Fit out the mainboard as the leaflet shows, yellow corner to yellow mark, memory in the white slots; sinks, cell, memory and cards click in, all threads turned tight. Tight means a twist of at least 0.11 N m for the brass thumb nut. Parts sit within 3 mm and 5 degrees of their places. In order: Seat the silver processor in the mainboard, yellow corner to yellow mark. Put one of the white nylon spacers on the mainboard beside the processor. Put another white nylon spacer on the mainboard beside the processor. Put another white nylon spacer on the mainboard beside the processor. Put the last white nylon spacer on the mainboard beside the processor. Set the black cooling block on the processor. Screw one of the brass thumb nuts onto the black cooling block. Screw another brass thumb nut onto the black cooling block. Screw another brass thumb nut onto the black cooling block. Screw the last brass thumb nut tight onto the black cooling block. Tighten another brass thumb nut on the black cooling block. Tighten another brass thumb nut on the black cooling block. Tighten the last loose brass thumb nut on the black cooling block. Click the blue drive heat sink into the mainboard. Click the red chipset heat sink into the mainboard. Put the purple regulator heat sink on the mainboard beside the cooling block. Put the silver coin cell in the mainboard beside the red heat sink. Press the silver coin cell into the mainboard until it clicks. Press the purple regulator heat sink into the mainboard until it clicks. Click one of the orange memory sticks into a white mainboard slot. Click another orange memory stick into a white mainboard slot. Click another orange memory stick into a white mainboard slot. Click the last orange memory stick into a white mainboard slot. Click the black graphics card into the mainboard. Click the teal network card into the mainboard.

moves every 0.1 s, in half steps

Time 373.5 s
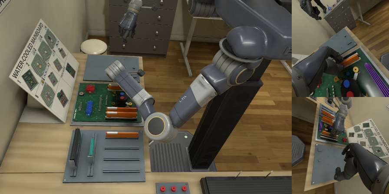C546 R492666510500600500457500410032t515515609i516580609m506544574r490540566l479539560e568600568 L488695453506599508509507401000t515460623i524446625m506446624r490457556l478458551e527650359

L500528494496500494500
L498530494496500494500
L498530494498500492500
L498532494
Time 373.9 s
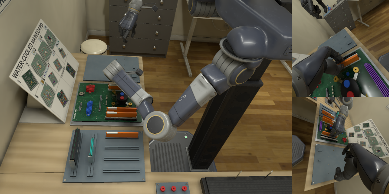C546 R492666510500600500457500410032t515515609i516580609m506544574r490540566l479539560e568600568 L488695453510599508510507401000t516460623i524446625m506446624r490457556l478458551e527650360

L500532494498500496500
hold
hold
L500524494498500498500
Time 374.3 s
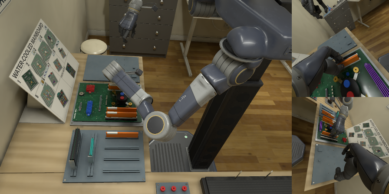C546 R492666510500600500457500410032t515515609i516580609m506544574r490540566l479539560e568600568 L488695453511599509510508401000t516460623i524446625m506446624r490457556l478458551e527650360

L502516494502500498500
L502508496504500500500
L502502496504500500500
L502500498
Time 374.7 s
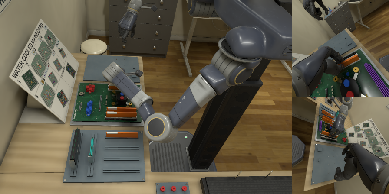C546 R491666510500600500457500410032t515515609i516580609m506544574r490540566l479539560e568600568 L488695453511599511509510401000t515460623i524446626m506446624r490457556l478458551e528651359

L502498498502500500500
hold
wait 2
Lt504471486i496515493m499514492
L502498500t500501500i500501500m500501500
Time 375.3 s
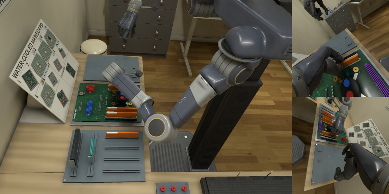C546 R492666511500600500457500410032t515515609i516580609m506544574r490540566l479539560e569600568 L488695453511599512509511401000t516461623i525446626m507446625r490457556l478458551e529651359

L502498502t500501500i500499500m500499500
L502496502t500502500i500497500m499498500
L502494502t500502499i500496499m500496499
L502490500t500503500i499495500m500495500r500501502l500501501
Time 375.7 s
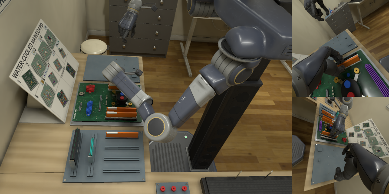C546 R492666511500600500457500410032t515515609i516580609m506544574r490540566l479539560e569600568 L488694453511599512509511401008t515465623i525442625m506442624r490457556l478458551e528651359

L502486498m500497500r500503503l501503503
L502482498m500498501r500502506l500501504e490488496
L502478498r500501504l500501503
L502478498r500500503l500500502
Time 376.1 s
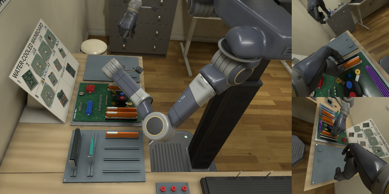C546 R492666510500600500457500410032t515515609i516580609m506544574r490540566l479539560e569600568 L488690453511599512509511401013t515467624i524439626m506439625r490460562l478460555e527649358

L502486498t500500501r500500502l500500503
Lr500500502
Lr500500502l501500502
Lr500500502l501500502
Lr500500502
hold
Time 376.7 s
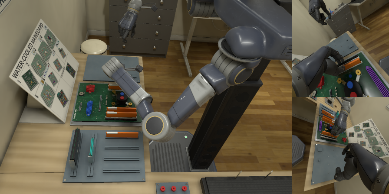C546 R492666511500600500457500410032t515515609i516580609m506544574r490540566l479539560e569600568 L488688453511599512509511401013t515467625i524439626m506439625r490460565l479460559e526649358

L502496498t500503500i500497500m500497500
L502488496t500504500i500496500m500496500
L504482488m500497500
L507484456498500502500
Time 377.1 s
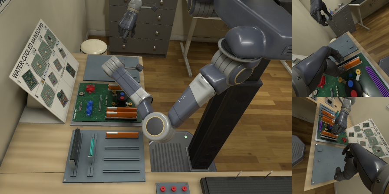C546 R492666511500600500457500410032t515515609i516580609m506544574r490540566l479539560e569600568 L489686451511599512509511401020t515470625i524436626m506436625r490460566l479460559e526648357

L510492422496500504500l500501500
L513498404494500504500e544500443
L513498402494502504500e546496445
L511498402494502504500e549496451
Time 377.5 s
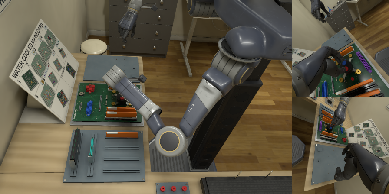C546 R492666510500600500457500410032t515515609i516580609m506544574r490540566l479539560e569600568 L491685430507599508509507401020t515471625i524436626m506436625r490460566l478461559e536648346

L511500402494500504500e551496454
L511500402494500504500e553494456
L513500402494502502500
L513498402492502502500
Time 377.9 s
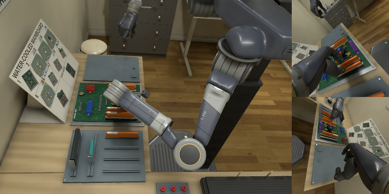C546 R492666510500600500457500410032t515515609i516580609m506544574r490540566l479539560e569600568 L493685409504600504508503400020t515471625i524436626m506436625r490460566l478461559e549648336

L511500402492500504500
L511500402494500504500e549488471
L511502408494502504500e545486473
L510512430e534492483
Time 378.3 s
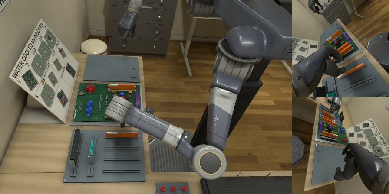C546 R492666510500600500457500410032t515515609i516580609m506544574r490540566l479539560e568600568 L495686388500600499508499400020t515471625i524436626m506436625r490460566l478461559e560646329

L507520456
L503522478498500500500
L502520494
L500512500
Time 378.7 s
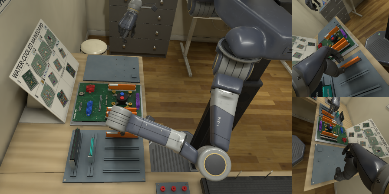C546 R492666510500600500457500410032t515515609i516580609m506544574r490540566l479539560e568600568 L495691384501600499507499400020t515471625i524436626m506436625r490460566l478461559e564647329

hold
hold
hold
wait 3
L502514500
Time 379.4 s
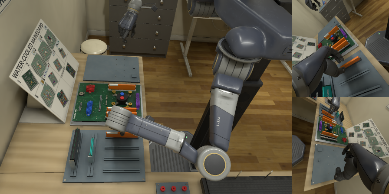C546 R492666510500600500457500410032t515515609i516580609m506544574r490540566l479539560e568600568 L495692384501600498507498400020t515471625i524436626m506436625r490460566l478461559e563647330

L502528500500500502500
L502530500
L502524498
L502514500
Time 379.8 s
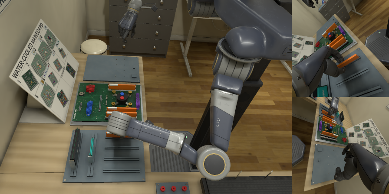C546 R492666510500600500457500410032t515515609i516580609m506544574r490540566l479539560e568600568 L495697384500600498507498400020t515471625i524436626m506436625r490460566l478461559e565649331

hold
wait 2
Lt500494500i500506500m500505500
hold
Lt500494500i500507500m500505500
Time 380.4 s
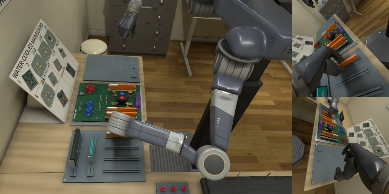C546 R492666510500600500457500410032t515515609i516580609m506544574r490540566l479539560e568600568 L495697384500600498507498400012t515467625i524440626m506439625r490460566l478461559e565650331

Lt500494500i500507500m500505500
Lt500495500i500507500m500505500
Lt500494500m500505500
Lt500499499i499502499
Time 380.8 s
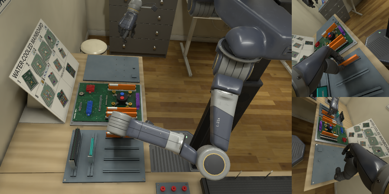C546 R492666510500600500457500410032t515515609i516580609m506544574r490540566l479539560e568600568 L495697384500600498507498400004t515463626i525445627m507444626r490460566l478461559e565649331

L502500498t501489496i498507497m499504498r500500499
Lt502481493i497511496m499507496r500500497l501499498
Lt502475490i497514495m499509494
Lr500500497l501499497
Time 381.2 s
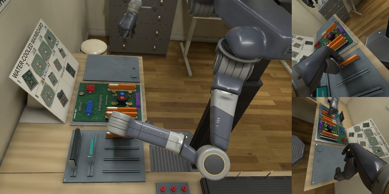C546 R492666510500600500457500410032t515515609i516580609m506544574r490540566l479539560e568600568 L495697384500600498507498400001t515461625i524445627m506445625r490460563l479461558e565650331

Li497514494r500500497
Lr500500497l500500498
Lr500500497l500500498
hold
L502494498t504464481i494520490m499516491r500499498l500499498
L502486498t508450464i491529483m498524484l500499498
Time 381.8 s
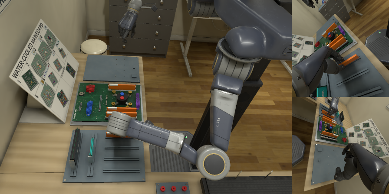C546 R492666510500600500457500410032t515515609i516580609m506544574r490540566l479539560e568600568 L495697384500600498508498400001t515461625i525446626m506445625r490460559l479460554e565649331

L502474500t509447460i491531482m498525483r500499498
L502460500m498525483l500499498
L502448500r499499499e488476484
L502442500r499499499
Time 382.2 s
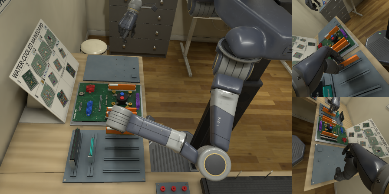C546 R492666510500600500457500410032t515515609i516580609m506544574r490540566l479539560e568600568 L495689384500600498507498400000t515460624i524446626m506445625r490459557l478458551e563646329

L500448512
L499460536
L496476566i491532481r500499499
L493490590502500500500e449502520
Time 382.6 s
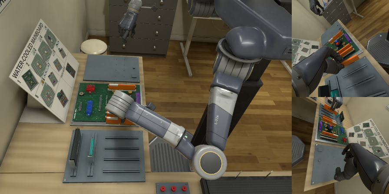C546 R492666510500600500457500410032t515515609i516580609m506544574r490540566l479539560e568600568 L494680392500600498507498400000t515460624i524446626m506445625r490458556l478458551e558644329

L493498604e443504526
L493500608504500500500e439506534
L493500608e437506540
L491498606e435504544
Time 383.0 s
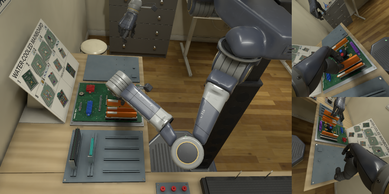C546 R492666510500600500457500410032t515515609i516580609m506544574r490540566l479539560e568600568 L492680415500600500507500400000t515460624i524446626m506445625r490457556l478458551e544645336

L491498604502500502500e433500550
L491500604504500502500e438498554
L491498606e440496560
L491498606504498502500e440494566
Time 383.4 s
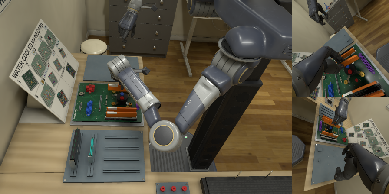C546 R492666510500600500457500410032t515515609i516580609m506544574r490540566l479539560e569600568 L490680439500600501507501400000t515460624i524446626m506445625r490457556l478458551e529644348

L493502598e448494566
L494504584e460496561
L496512558502500502500e477500545
L499526526e497508520
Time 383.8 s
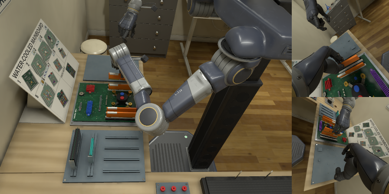C546 R492666511500600500457500410032t515515609i516580609m506544574r490540566l479539560e569600568 L488682458500600502508502400000t515460624i524446626m506445625r490457556l478458551e520643361

L500534504
L502534496
R502498498 L502530496
L502522498
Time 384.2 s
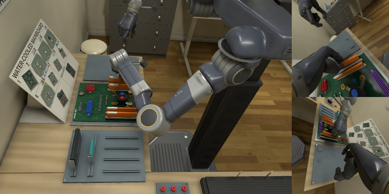C546 R492666510500600500457500410032t515515609i516580609m506544574r490540566l479539560e569600568 L488689459500600503507503400000t515460624i524446626m506445625r490457556l478458551e522646362

L502514498
hold
hold
L502498498
hold
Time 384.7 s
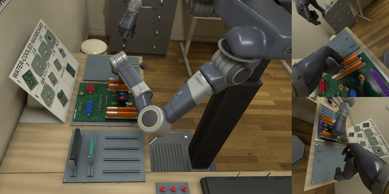C546 R492666511500600500457500410032t515515609i516580609m506544574r490540566l479539560e569600568 L488691459499600503508503400000t515460624i524446626m506445625r490457556l478458551e523647362

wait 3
L502500498502498498500
L502502496504494494500
L502504496
L502504498
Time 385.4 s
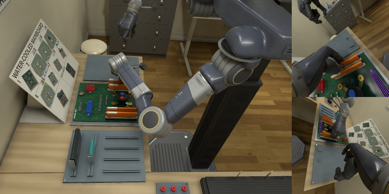C546 R492666511500600500457500410032t515515609i516580609m506544574r490540566l479539560e569600568 L488692459502600505510504401000t515460624i524446626m506445625r490457556l478458551e524648362

L504504498
L504504498
L502504498t511449461m498526482r500499500
L502504498
